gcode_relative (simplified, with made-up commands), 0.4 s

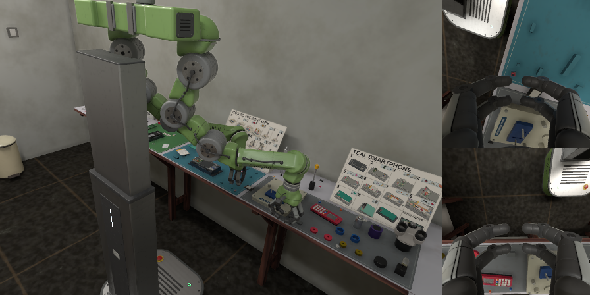R 250 -528 98, 0 0 -100, -1 100 0, 18, tips 18 -17 131, 18 17 131, -18 17 130, -18 -17 130. L 382 -209 49, 3 -8 -100, 95 31 1, 14, tips 19 15 131, 18 -15 131, -18 -15 130, -18 15 131. Base. Camera -580 -835 807, 71 55 -45, 64 -77 7

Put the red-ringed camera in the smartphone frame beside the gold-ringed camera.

T2 G91 G1 X-0.4 Y-10.9 Z-19.5
